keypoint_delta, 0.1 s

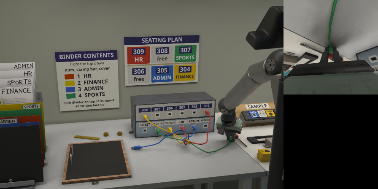R 427 608 1339, 26 87 41, -85 0 53, 14. Camera 625, 0 27 96, 100 1 0

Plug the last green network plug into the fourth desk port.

R500500500488500507512500492
